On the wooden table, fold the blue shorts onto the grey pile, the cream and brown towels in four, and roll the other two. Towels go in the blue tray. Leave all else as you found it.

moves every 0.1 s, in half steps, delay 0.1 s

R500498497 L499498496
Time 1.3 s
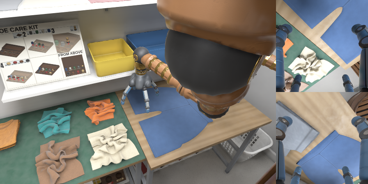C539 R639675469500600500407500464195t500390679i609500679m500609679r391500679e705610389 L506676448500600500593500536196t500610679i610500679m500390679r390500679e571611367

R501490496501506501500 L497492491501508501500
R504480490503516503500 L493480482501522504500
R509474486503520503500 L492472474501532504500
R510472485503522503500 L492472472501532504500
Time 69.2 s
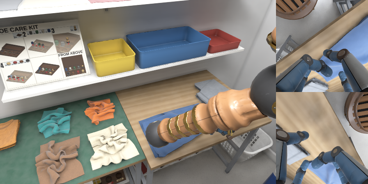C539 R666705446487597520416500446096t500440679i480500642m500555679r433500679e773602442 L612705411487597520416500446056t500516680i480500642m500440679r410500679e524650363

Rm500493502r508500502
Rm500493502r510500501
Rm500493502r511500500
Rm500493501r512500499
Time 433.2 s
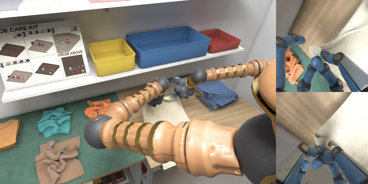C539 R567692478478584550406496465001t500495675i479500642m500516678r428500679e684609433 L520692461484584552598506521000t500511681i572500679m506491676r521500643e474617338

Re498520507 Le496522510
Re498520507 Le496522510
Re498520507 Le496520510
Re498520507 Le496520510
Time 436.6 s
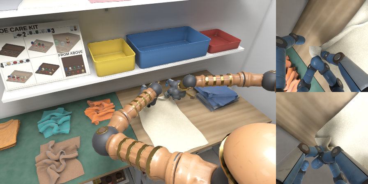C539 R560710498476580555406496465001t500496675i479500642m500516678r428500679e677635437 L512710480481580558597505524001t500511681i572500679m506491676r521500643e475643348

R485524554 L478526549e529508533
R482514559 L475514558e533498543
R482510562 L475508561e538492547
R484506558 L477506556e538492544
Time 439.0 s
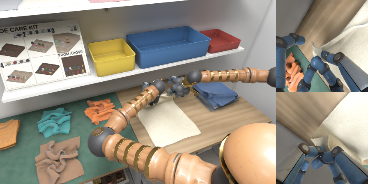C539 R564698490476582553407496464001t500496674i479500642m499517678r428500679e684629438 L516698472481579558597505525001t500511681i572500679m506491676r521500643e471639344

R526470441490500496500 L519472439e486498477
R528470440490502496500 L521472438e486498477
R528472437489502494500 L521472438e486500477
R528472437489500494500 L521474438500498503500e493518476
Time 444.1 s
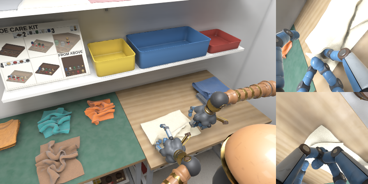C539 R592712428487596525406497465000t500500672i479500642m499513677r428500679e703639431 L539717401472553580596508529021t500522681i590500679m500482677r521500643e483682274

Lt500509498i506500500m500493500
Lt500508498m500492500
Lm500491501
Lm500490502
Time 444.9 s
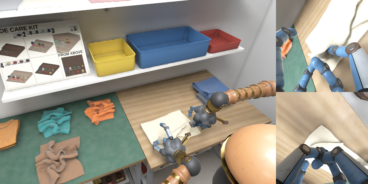C539 R592712428487596525406497465000t500500672i479500642m499514677r428500679e703639431 L539717401472553580596508529049t500535679i597500679m500466679r521500643e483682274

Rt500491501
Rt500490500m500507500
Rt500487503m500507500
Rt500485504m500507500
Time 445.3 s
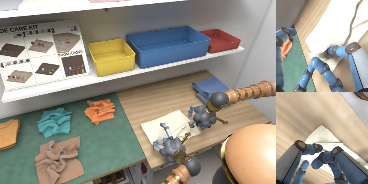C539 R592712428487596525406497465013t500487675i479500642m500520678r428500679e703639431 L539717401472553580596508529050t500535679i597500679m500466679r521500643e483682274

Rt500486504m500509502
Rt500491502m500506501
hold
hold
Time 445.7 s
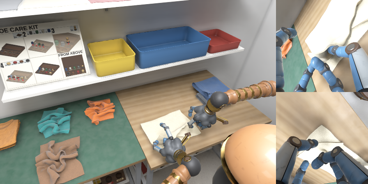C539 R592712428487596525406497465038t500471679i479500642m500529679r428500679e703639431 L539717401472553580596508529050t500535679i597500679m500466679r521500643e483682274

hold
L503498486489500497500
L506500475476500493500
L507500470473502490500
L510500470473502490500
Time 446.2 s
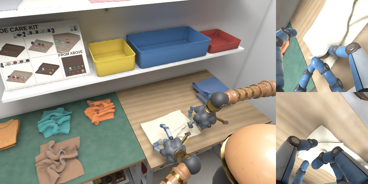C539 R592712428487596525406497465039t500471679i479500642m500529679r428500679e703639431 L540718398473561575596508528050t500535679i597500679m500466679r521500643e483681275

L509500472472500491500
L509500472470500490500e503506523
L509500472472502488500e501504521
L507502470473502490500e505508520
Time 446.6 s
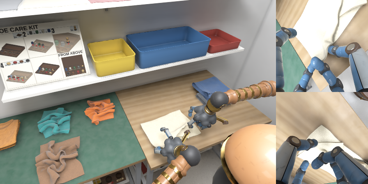C539 R592712428487596525406497465039t500471679i479500642m500529679r428500679e703639431 L542719392480577560597506525050t500535679i597500679m500466679r521500643e482682278

L509506463472500491500e510510516
L510508456470500490500e510510510
L512510452470500490500e510510507
L511512451470500490500
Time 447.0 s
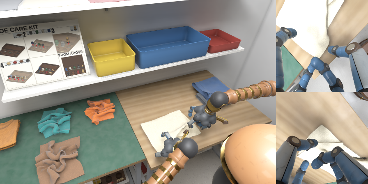C539 R592712429487596525406497465039t500471679i479500642m500529679r428500679e703639431 L544721383487589543597503523050t500535679i597500679m500466679r521500643e483683280

L510512453470500490500
L508508459473500490500
L496488476483500494500
L482466498
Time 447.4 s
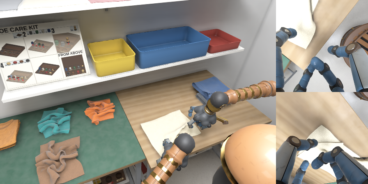C539 R592712428487596525406497465039t500471679i479500642m500529679r428500679e703639431 L546723372495597523597500522050t500535679i597500679m500466679r521500643e486685280

L479458510
L477458511e490492524
L476460510e471476528
L479462510499502501500e456458532
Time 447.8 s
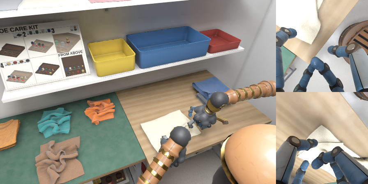C539 R592712428487596525406497465039t500471679i479500642m500529679r428500679e703639431 L542715373496598521597499522050t500535679i597500679m500466679r521500643e484684283

L483472511500514503500e443440530
L487484513501526504500e437430525
L489490511501532504500e452440516
L489488511501532504500e466456508
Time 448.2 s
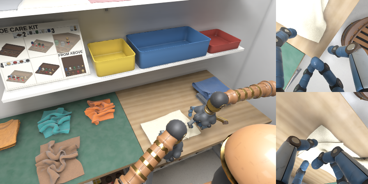C539 R592712428487596525406497465039t500471679i479500642m500529679r428500679e703639431 L537709376496598521599502512050t500535679i597500679m500466679r521500643e473672289

L490488510501532504500
R501498499 L490490510501532504500
L489490511501532504500
L489488511500532506500
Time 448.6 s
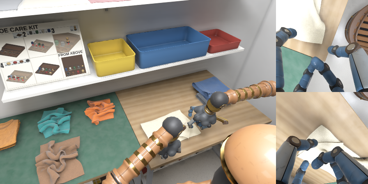C539 R592712428487596525406497465039t500471679i479500642m500529679r428500679e703639431 L535707379498597522599505487050t500535679i597500679m500465679r521500643e466663290

L489488511500532506500
L490490510501532504500e477460505
L490490510501532504500
L489488511501532504500
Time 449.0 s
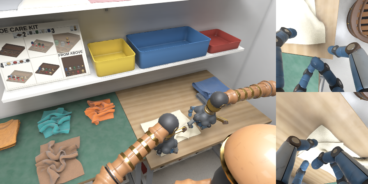C539 R592712429487596525406497465039t500471679i479500642m500529679r428500679e703639431 L532705381499597523592509462050t500535679i597500679m500465679r521500643e461654292

L491488511501532504500
L491490511501532504500
L494494511500532506500
L498496510500532508500
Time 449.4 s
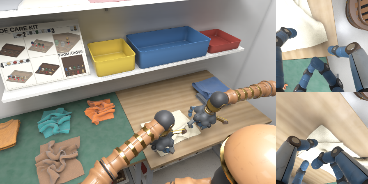C539 R592712429487596525406497465039t500471679i479500642m500529679r428500679e703639431 L530702384502597523579513440050t500535679i597500679m500465679r521500643e458647293

L500498508500532508500e497486517
L501500510500532508500
L500498511500532508500
L500498511500532508500
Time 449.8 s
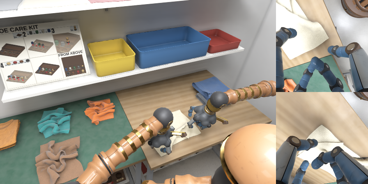C539 R592712429487596525406497465039t500471679i479500642m500529679r428500679e703639431 L529702387501597522561517422050t500535679i597500679m500465679r521500643e456642297

L501498510501532507500
L501498510501532507500
L500498508500532508500
L500498508500532508500
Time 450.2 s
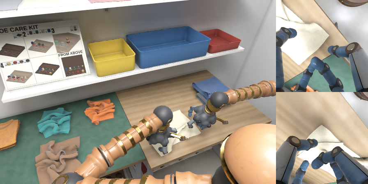C539 R592712429487596525406497465039t500471679i479500642m500529679r428500679e703639431 L529702389501597522538520410050t500535679i597500679m500465679r521500643e454637300

L501498510500532508500
L501498510500532508500
L501498510500532508500e494468523
L501498510501532507500e495468521
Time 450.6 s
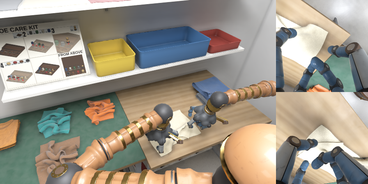C539 R592712429487596525406497465039t500471679i479500642m500529679r428500679e703639431 L528702392500598522512522403050t500535679i597500679m500465679r521500643e453631305

L501498510500532508500
L501498510500532508500
L501500507500532508500
L506502503500532508500
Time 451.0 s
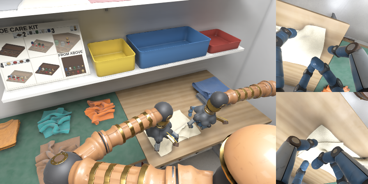C539 R592712429487596525406497465039t500471679i479500642m500529679r428500679e703639431 L528702395499598522486521403050t500535679i597500679m500465679r521500643e452624309

L506500503500532508500
L506500503498532510500
L508502503498532510500e505474531
L508502503500532511500e502470528
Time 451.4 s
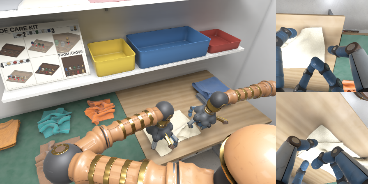C539 R592712428487596525406497465039t500471679i479500642m500529679r428500679e703639431 L529703396498598521461519410050t500535679i597500679m500465679r521500643e452619314

L506500503498532510500
L506500503498532510500
L506502503500532508500
L506502503500530508500
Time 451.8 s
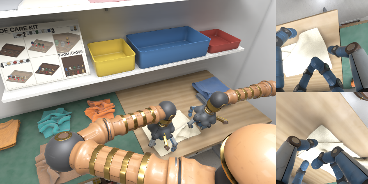C539 R592712429487596525406497465039t500471679i479500642m500529679r428500679e703639431 L530703397495598521438514423050t500535679i597500679m500465679r521500643e453613319

L504500501500518506500
hold
hold
hold
